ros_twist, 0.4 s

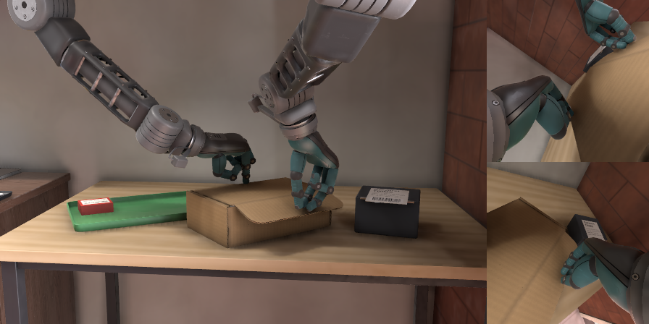R 193 -73 860, -17 11 -98, 92 -35 -20, 2, tips 15 38 125, 23 53 124, 6 56 125, -10 40 66. L 263 111 869, 56 -3 -83, -65 60 -47, 0, tips 21 -44 80, 17 -47 124, 6 -44 74, -10 -40 66. Base. Camera -621 -518 1095, 80 57 -17, 58 -81 0

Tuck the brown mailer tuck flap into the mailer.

right_twist: {linear: {x: 0.001, y: 0.002, z: -0.096}, angular: {x: 0.02, y: 0.00, z: 0.00}}
right_gripper: {position: 0.004}
right_thumb: {thumb_x: 0.000, thumb_y: 0.000, thumb_z: 0.000}
right_index: {index_x: 0.001, index_y: 0.007, index_z: 0.004}
right_middle: {middle_x: 0.000, middle_y: 0.000, middle_z: 0.000}
right_ring: {ring_x: 0.000, ring_y: 0.000, ring_z: 0.000}
left_twist: {linear: {x: -0.002, y: -0.006, z: -0.014}, angular: {x: 0.01, y: 0.00, z: 0.00}}
left_gripper: {position: 0.000}
left_thumb: {thumb_x: 0.000, thumb_y: 0.000, thumb_z: 0.000}
left_index: {index_x: 0.000, index_y: 0.000, index_z: 0.000}
left_middle: {middle_x: 0.000, middle_y: 0.000, middle_z: 0.000}
left_ring: {ring_x: 0.000, ring_y: 0.000, ring_z: 0.000}
cmd_vel: {linear: {x: 0.000, y: 0.000}, angular: {z: 0.000}}
